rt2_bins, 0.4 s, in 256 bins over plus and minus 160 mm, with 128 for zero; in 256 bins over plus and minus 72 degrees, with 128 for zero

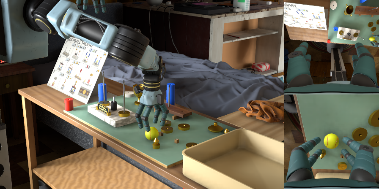R 382 -348 73, 0 0 -100, 100 -3 0, 53, tips 19 -35 131, 19 35 131, -19 35 131, -19 -35 131. L 468 97 442, 0 0 -100, 0 -100 0, 112, tips 19 66 131, 19 -66 131, -19 -66 131, -19 66 131. Base. Camera -628 -1339 654, 66 68 -31, 72 -70 0

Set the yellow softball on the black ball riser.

0 128 128 113 128 128 128 134 128 128 128 128 128 128 128 128 128 128 128 128 128 128 128 128 128 128 0 128 128 128 128 128 128 128 128 128 128 128 128 128 128 128
